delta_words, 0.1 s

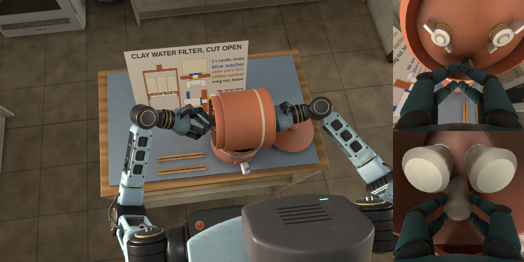R 172 911 330, -96 24 -15, -13 10 99, 35, tips 18 -26 130, 19 25 130, -19 24 130, -19 -24 130. L 32 908 329, 85 52 7, 14 -10 -98, 0, tips 18 7 129, 19 -7 128, -19 -8 129, -19 6 129. Base. Camera 1941, 0 95 32, 100 0 0

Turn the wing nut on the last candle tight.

R left 1 tipaway 0 close 15t499524491i505464482m505466484r505534484 L right 2 up 3 near 8 tipaway 0t500499500i500505497m500505497r500495497 B500500500
